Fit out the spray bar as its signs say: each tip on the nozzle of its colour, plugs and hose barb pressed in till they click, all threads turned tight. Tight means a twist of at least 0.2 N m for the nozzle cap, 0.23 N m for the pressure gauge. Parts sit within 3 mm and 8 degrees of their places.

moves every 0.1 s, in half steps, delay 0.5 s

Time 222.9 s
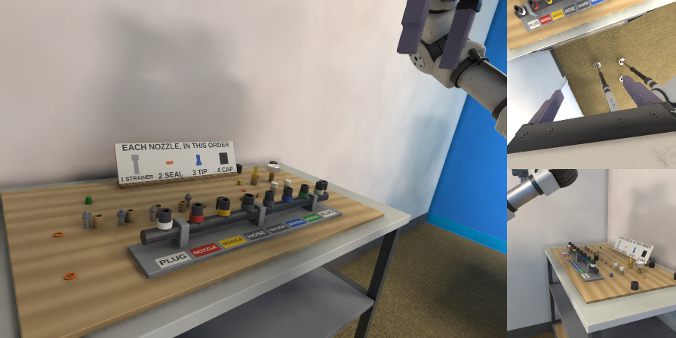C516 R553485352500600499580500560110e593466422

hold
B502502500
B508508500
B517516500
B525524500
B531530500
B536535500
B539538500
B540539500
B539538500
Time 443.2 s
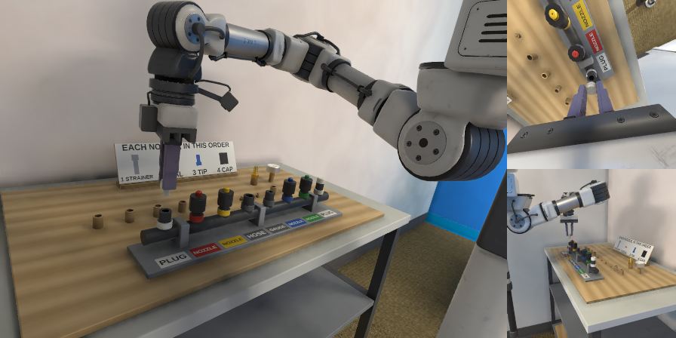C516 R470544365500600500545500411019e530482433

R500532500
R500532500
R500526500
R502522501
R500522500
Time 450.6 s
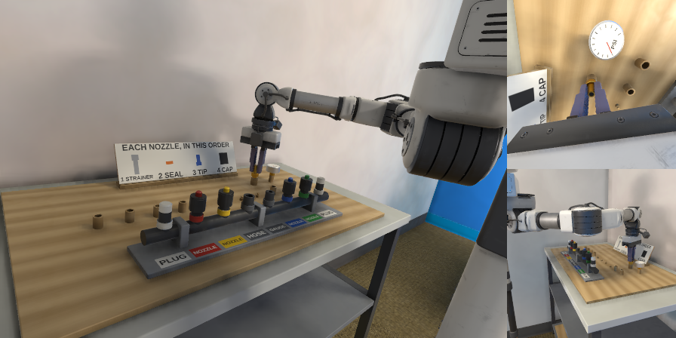C516 R511562471500600500592500462013e598506446

R492458378499470497500
R490464377498470499500
R491468375498470499500
R489472374498470499500
R489478374498470499500
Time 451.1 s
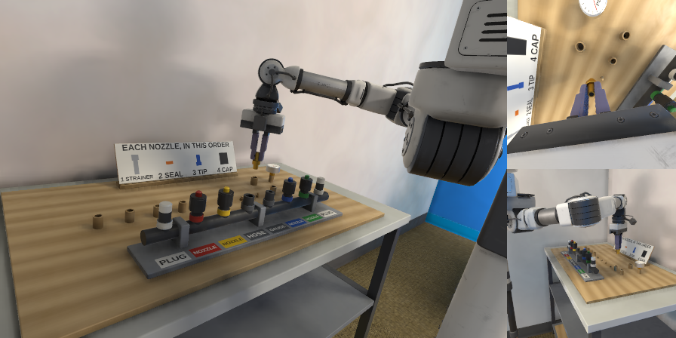C516 R509549451499600501597501477013e599499445

R489486379498474499500
R492494388498478499500
R493500417497484501500
R495502448497490501500
R497502475
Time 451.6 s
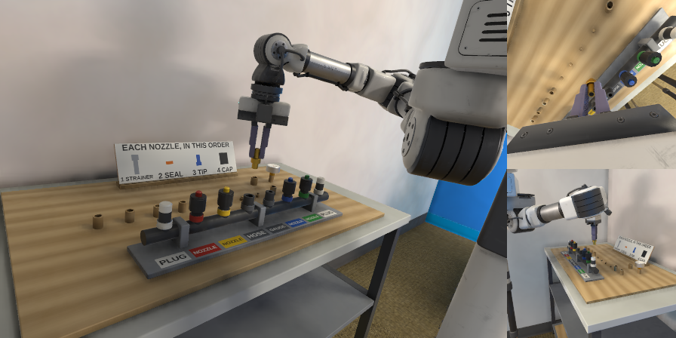C516 R506539414500600501600500508013e590491446

hold
hold
hold
R500512500
R500526500
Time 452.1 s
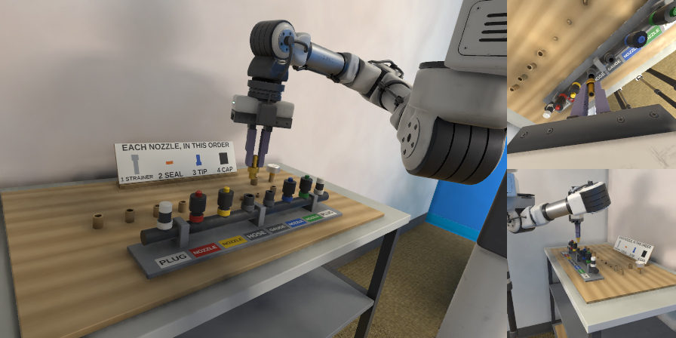C516 R505539395500600500598500521013e579488447

R500536500
R500540500
R500534500
R500524500
R500518500
R500518500
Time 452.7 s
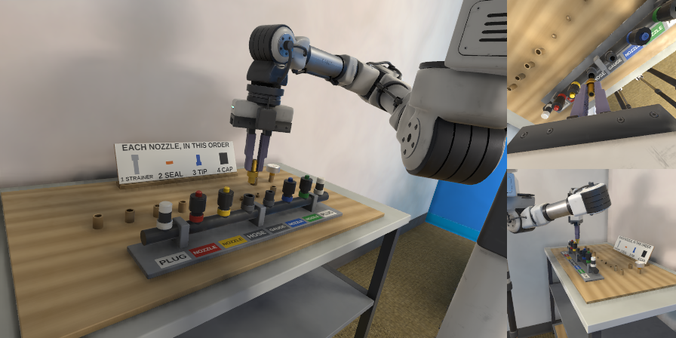C516 R505543395500600500598500521013e579491447

R500520500
R500520500
R500522500
R500528500
R500530500
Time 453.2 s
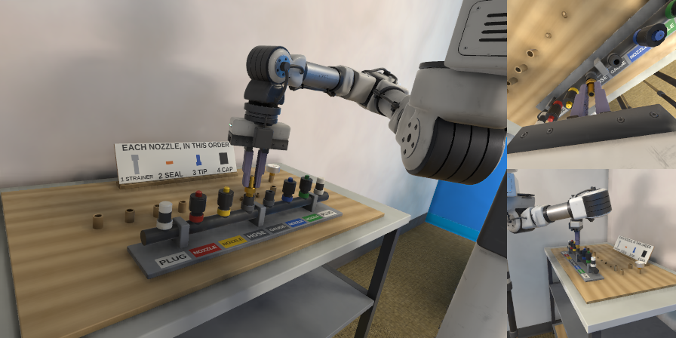C516 R505550395500600500598500521013e578494448

hold
hold
R500522500
R500514500
R500506500
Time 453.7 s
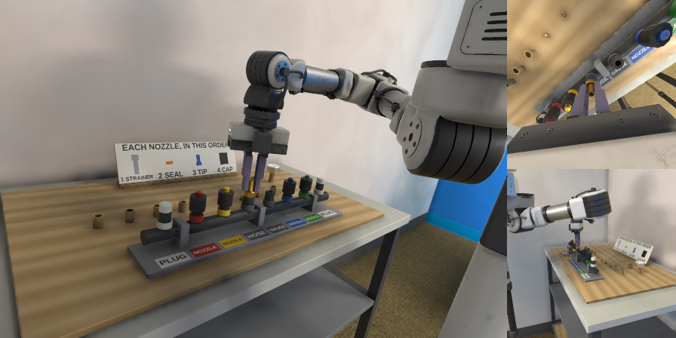C516 R505551395500600500598500521013e578494448

R500498500
R500496500
hold
hold
R500496500500500500510
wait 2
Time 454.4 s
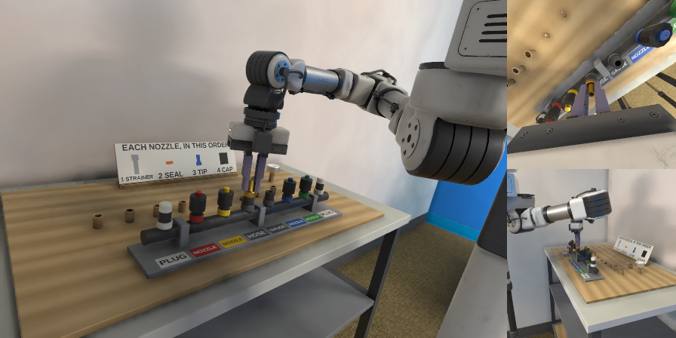C516 R505551395500600500598500521013e578494448

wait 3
R500494500
R500478500
R504466512500498500500
R510462539500492500500
R516472571500486500500
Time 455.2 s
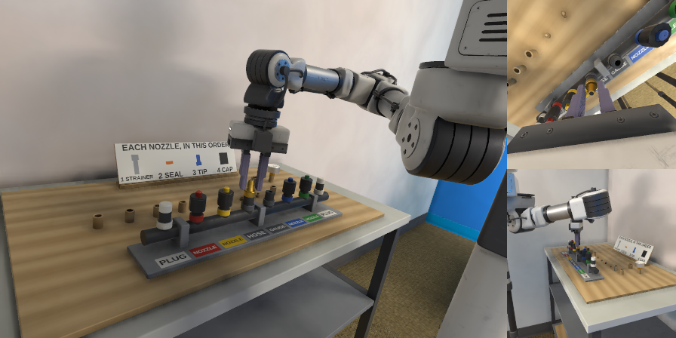C516 R505551395500600500598500521023e578494448

R524492601500482500500
R527510617501478498533
R528520622501474498500
R527522624502472501500
R528524622502472501500e552518485
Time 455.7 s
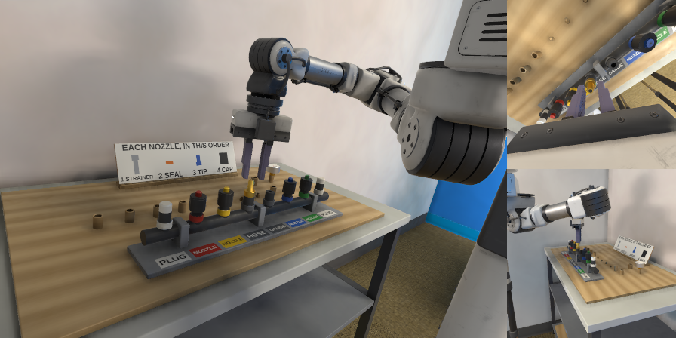C516 R506544401500600500597500525023e586493447

R528526622502474501500e539494484
R527526624503474499500e526498489
R527524624503472499500e518512494
R528526622500472500500
R525524618500476500500
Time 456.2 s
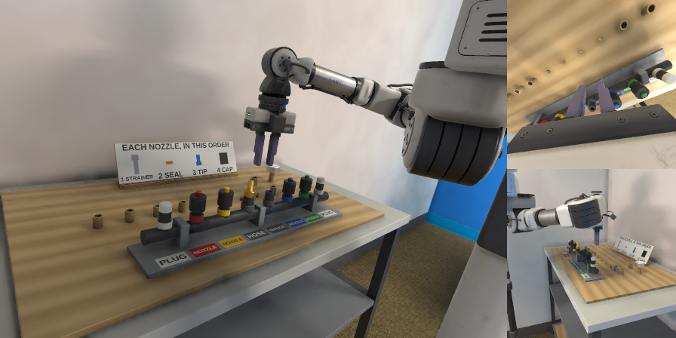C516 R513546429500600499590500543024e601501445

R523522613502478501500
R518518592502482501500
R513512564502488501500
R504506536
R501502513503498499500
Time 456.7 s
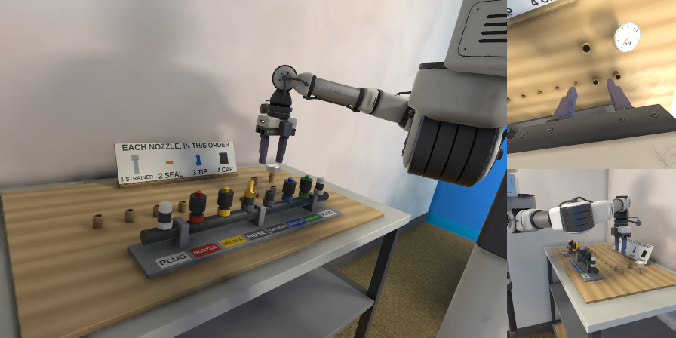C516 R522554465500600499575501566056e608505442

hold
R500500500
hold
R499508502
R497524501
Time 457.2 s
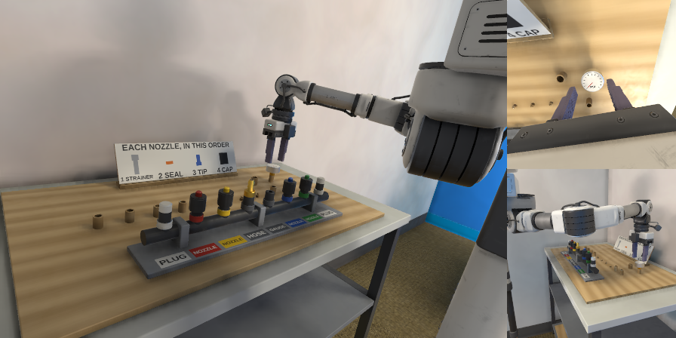C516 R526557483500600499567501574056e606506443

R498534499
R498532499
R500520500
R500510500
hold
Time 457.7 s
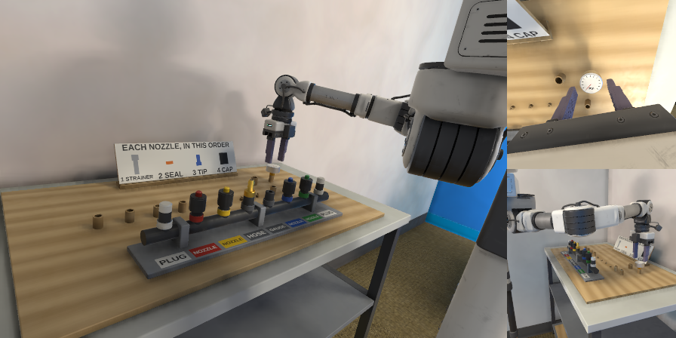C516 R526559483500600500567500574056e606507443

hold
R500500500500500500483
hold
hold
hold
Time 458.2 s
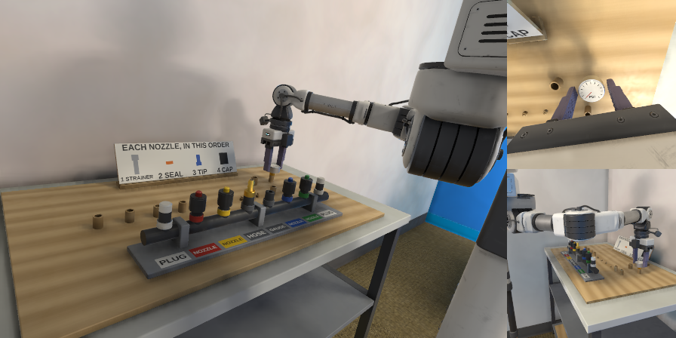C516 R525565483500600500567500574056e606509443

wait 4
R500482500
R500466494
R496452468500490500500
R494444437500480500500
R490442407500472500500
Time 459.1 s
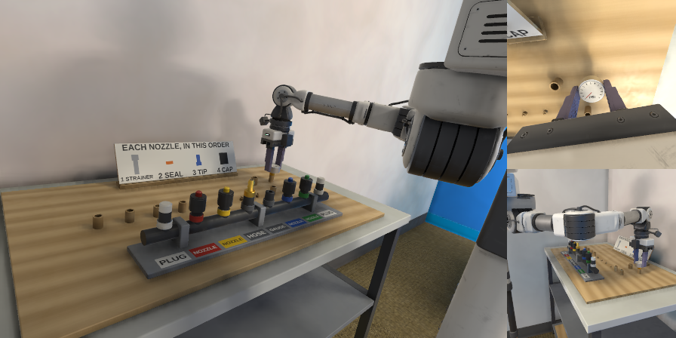C516 R525565483500600500567500574044e606509443

R488446387500466500500
R487452378498462499500
R488456376498460499500
R486460375498458499500
R485464373498458499500
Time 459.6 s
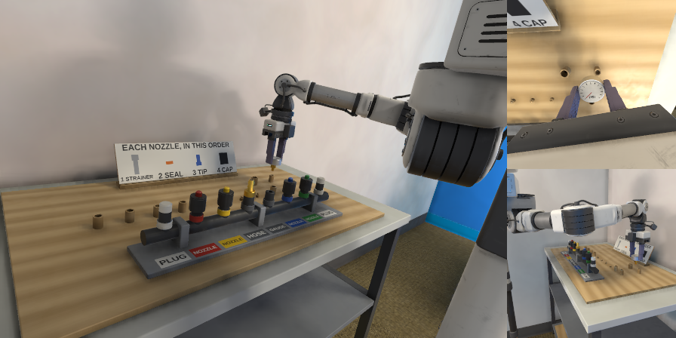C516 R524554474500600501559500581044e609503442

R486470371498456499500
R486476371498452499500
R486484377498452499500
R487492389498456499500
R491498416498466499500
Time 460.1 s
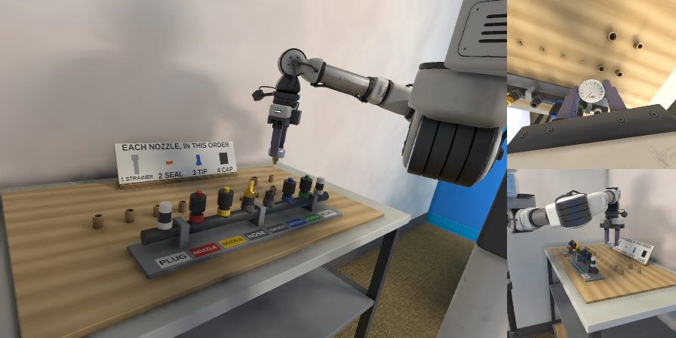C516 R521541441500600501527499596044e609497441

R494502446498478499500
R495502474497488501500
hold
R500500500500500500500
hold
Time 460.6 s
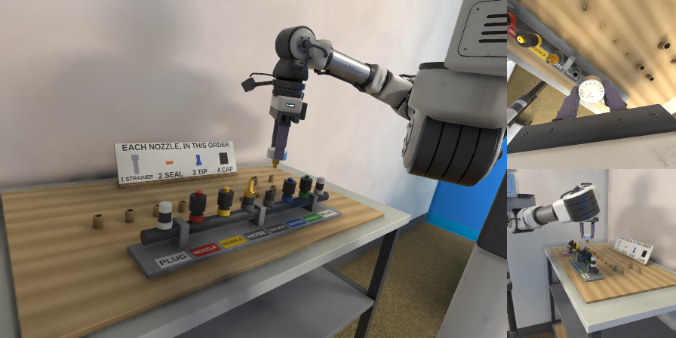C516 R517536412500600501489499599044e600494444

R500502500
R500512500500496500500
R500522500500492500500
R500534500500488500500
R500542500500484500500
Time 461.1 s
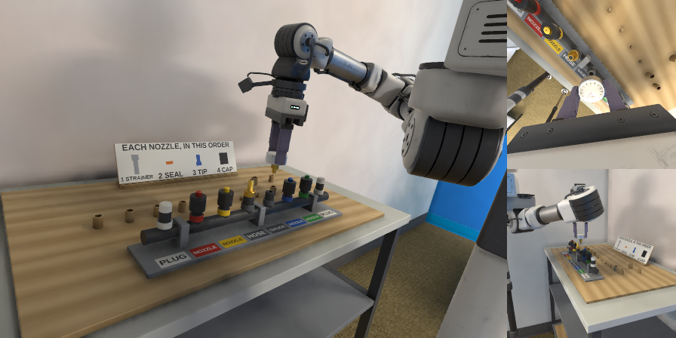C516 R517537405500600500479500598044e596494445

R501536498500488500500
R501528498500494500500
R500520500
R499514502
R500510500500500500500
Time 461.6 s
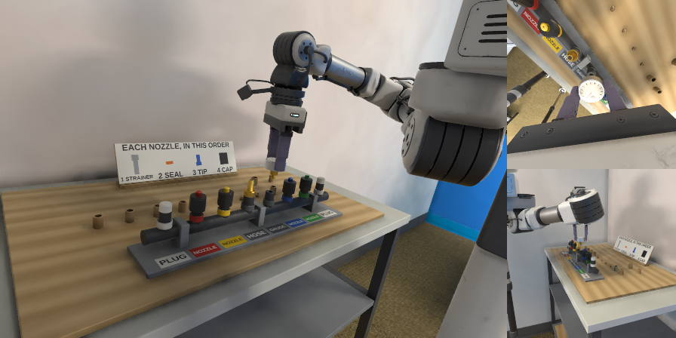C516 R517543405500600500472500596044e596499446

hold
hold
R502504501500550500500
R502504501500600500500
R502504501500620500500
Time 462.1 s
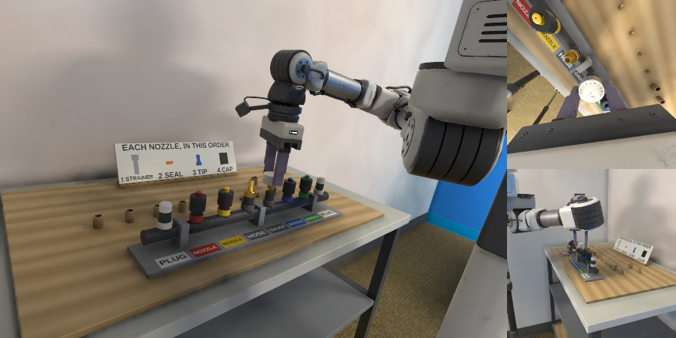C516 R516549405500600500468500595044e596502446

R500504500500620500500
R501504498500622500500
R501504498500622500500
R501504498500622500500
R501504498500622500500
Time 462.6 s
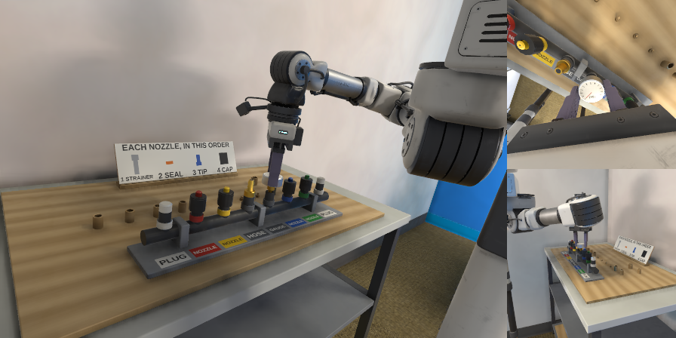C516 R516549405500600500525500597044e597497445

R501504498500622500500
R501504498500622500500
R501504498500622500500e500484494
R501504498502622501500e500498500
R501504498502622501500e497506503
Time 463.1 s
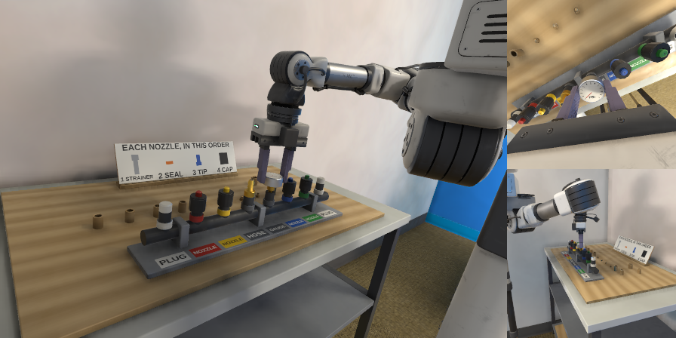C516 R517549405500600500595500531044e598488443

R499504497502622501500e497500501
R499504497502622501500e497502501
R498504499502622501500
R500504500502622501500e498498499
R500504500502622501500e498498499
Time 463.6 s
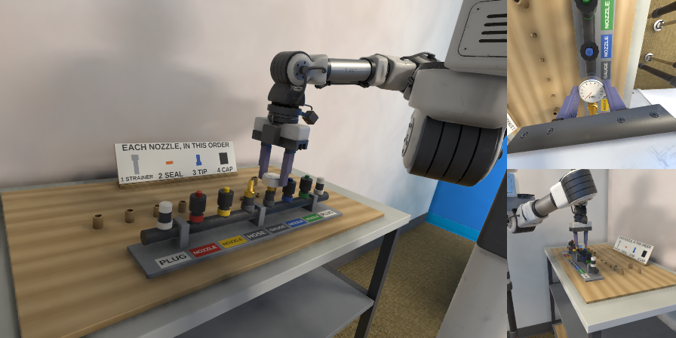C516 R517549405500600500561500421044e599481441

R500504500500622500500e497508503
R500504500500622500500e496498498
R500504500501622498500e494506504
R500504500501624498500e496498500
R500504500500622500500e499506502
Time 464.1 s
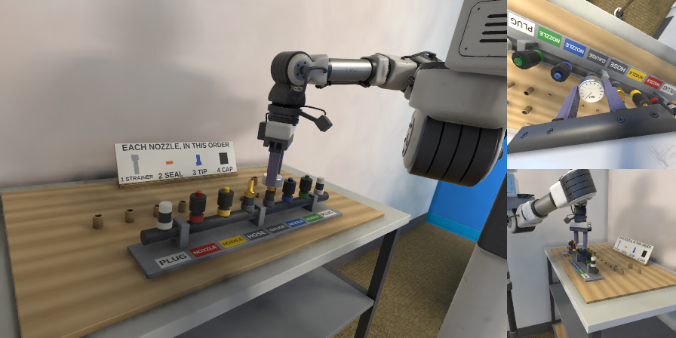C516 R517549405500600500455499411044e600481440

R500504500500622500500e499494497
R500504500501622498500
R500504500501614498500e495458485
R500504500500574500500
hold
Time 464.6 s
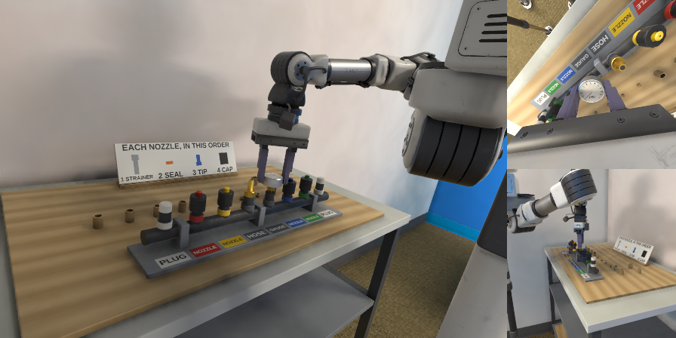C516 R517549405499600500400499502044e599481440

hold
hold
R500504500501500498510
R500504500501500498509
hold
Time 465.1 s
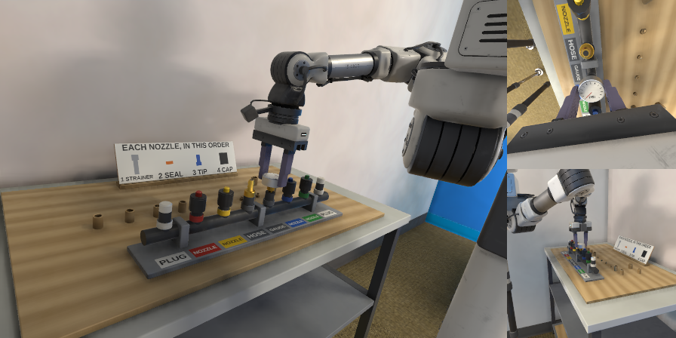C516 R516549405500600500429500571044e599475438

hold
R500498500500474500500
R502496501500426500500
R500496500500392500500
R500498500500382500500
R500500500500380500500e497554518
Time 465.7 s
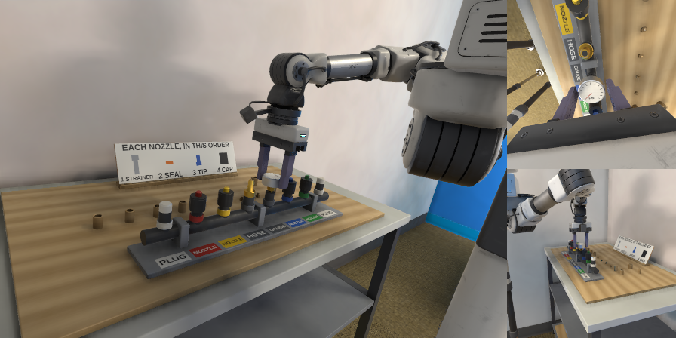C516 R516550405500600500429500571053e599475438

R500500500500380500500
R500502500500380500500
R500502500501380498500
R500500500501380498500
R500500500500380500500e492546510
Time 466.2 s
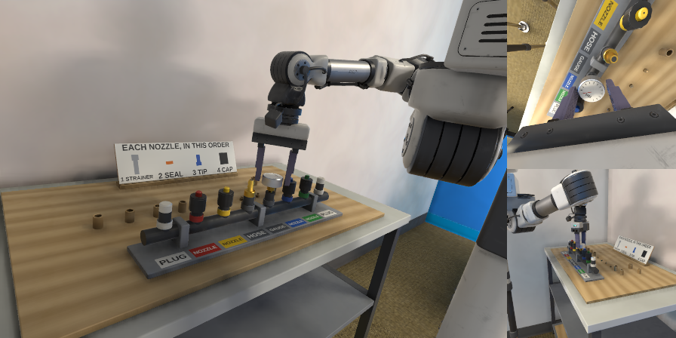C516 R517549405500600500401500487053e599485442

R500500500500380500500
R500500500500380500500
R500500500500380500500
R500500500500380500500e496502498
R500500500501380498500
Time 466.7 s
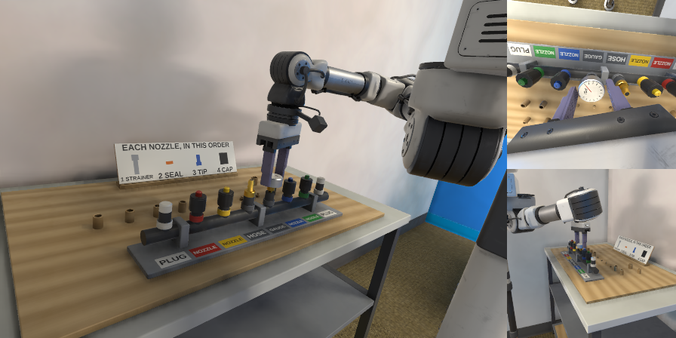C516 R517549405500600500468500405053e597497445

R500500500501380498500e498490499
R500500500498380499500e501494498
R502500501500380500500
R500500500500380500500e504496500
R500500500500380500500e499492497
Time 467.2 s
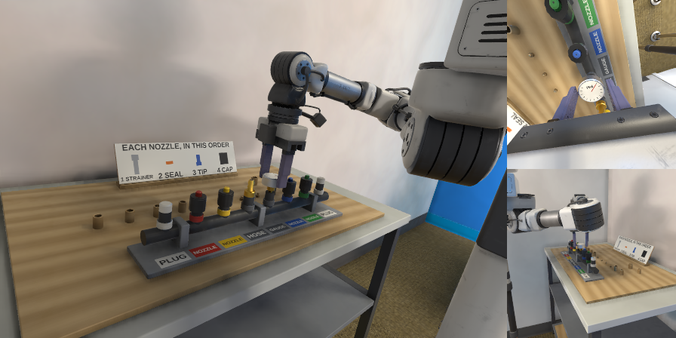C516 R517549405500600500571500430053e596503446

R500500500501380498500e499502502
R500500500500380500500e501494498
R500500500500380500500
R500500500501380498500e497508503
R500502500501380498500e498492499
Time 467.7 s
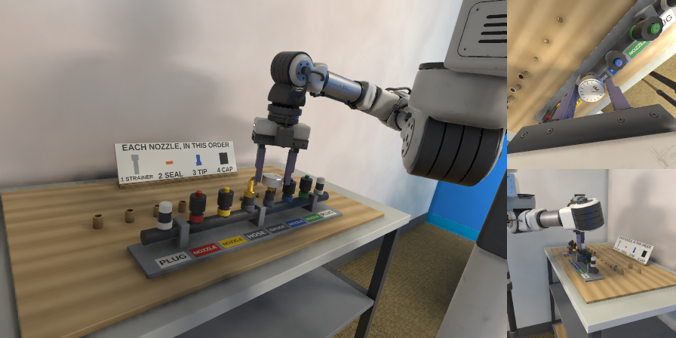C516 R517549405500600500594500533053e596502446

R500500500501380498500
R500500500500406500486
R500500500500454500500
R500500500
hold
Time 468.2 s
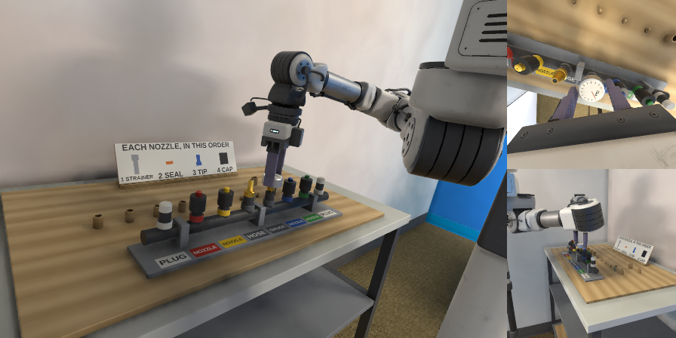C516 R517549405500600500511500599053e596502446

hold
hold
hold
R500500500498500499494
hold
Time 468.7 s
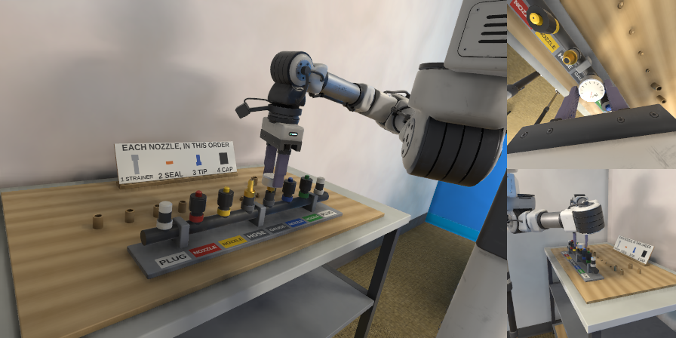C516 R517549405500600500469500595044e595505446

hold
R500500500500550500500
R500500500500600500500
R500500500499618502500
R500500500499620502500
R500500500499620502500
R500500500499620502500
R500502500499620502500e510454487
R500502500501620503500
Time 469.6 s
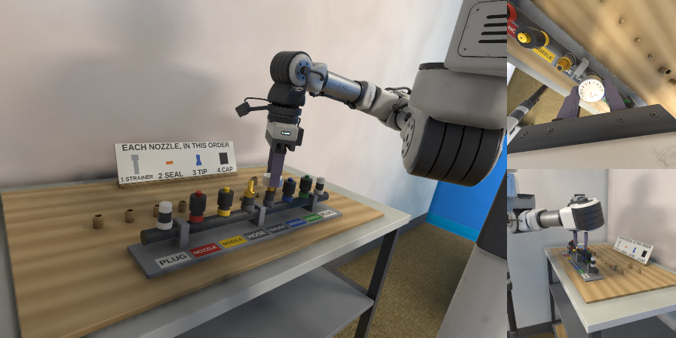C516 R517549405500600500516500599044e596500446

R500502500502620501500
R500502500502622501500
R500502500502622501500e505470489
R500502500502620501500e500490496
R500502500502620501500e503496499
